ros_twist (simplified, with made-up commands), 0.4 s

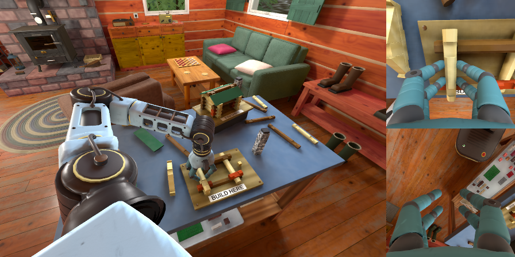R 397 -174 190, 1 -1 -100, -34 94 -1, 32, tips 19 -24 131, 19 24 131, -19 24 131, -19 -24 131. L 335 295 51, 0 0 -100, 93 -37 0, 17, tips 19 16 131, 19 -17 131, -19 -16 131, -19 17 131. Base. Head 50 42. Camera 106 65 572, 48 57 -67, 77 -64 0

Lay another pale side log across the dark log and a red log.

right_twist: {linear: {x: 0.000, y: 0.000, z: 0.000}, angular: {x: 0.00, y: 0.00, z: 0.00}}
right_gripper: {position: 0.032}
right_thumb: {thumb_x: 0.000, thumb_y: 0.000, thumb_z: 0.000}
right_index: {index_x: 0.000, index_y: 0.000, index_z: 0.000}
right_middle: {middle_x: 0.000, middle_y: 0.000, middle_z: 0.000}
right_ring: {ring_x: 0.000, ring_y: 0.000, ring_z: 0.000}
left_twist: {linear: {x: -0.001, y: 0.001, z: -0.006}, angular: {x: 0.00, y: 0.00, z: 0.00}}
left_gripper: {position: 0.002}
left_thumb: {thumb_x: 0.000, thumb_y: 0.000, thumb_z: 0.000}
left_index: {index_x: 0.000, index_y: 0.000, index_z: 0.000}
left_middle: {middle_x: 0.000, middle_y: 0.000, middle_z: 0.000}
left_ring: {ring_x: 0.000, ring_y: 0.000, ring_z: 0.000}
cmd_vel: {linear: {x: 0.000, y: 0.000}, angular: {z: 0.000}}
head: {pan: 0.00, tilt: 0.00}
